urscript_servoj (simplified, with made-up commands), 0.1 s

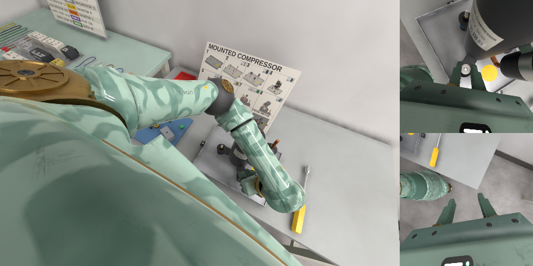R joints 45 106 -54 108 134 -74 150, 340 -499 314, 20 26 -95, 77 -64 -1, 52. L joints 68 0 -114 92 99 -127 33, 331 47 87, 23 48 -85, 90 -43 0, 21. Torso joints 404. Base. Head 44 59. Camera 93 47 665, 37 36 -86, 69 -72 0
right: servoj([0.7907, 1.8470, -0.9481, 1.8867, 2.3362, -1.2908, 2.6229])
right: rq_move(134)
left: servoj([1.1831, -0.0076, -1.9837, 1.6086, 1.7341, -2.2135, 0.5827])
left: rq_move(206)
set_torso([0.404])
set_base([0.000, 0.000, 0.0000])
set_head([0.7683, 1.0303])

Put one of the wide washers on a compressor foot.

left: servoj([1.1772, -0.0082, -1.9837, 1.6021, 1.7249, -2.2092, 0.5762])
left: rq_move(254)
set_base([0.000, 0.000, -0.0004])
set_head([0.7658, 1.0294])
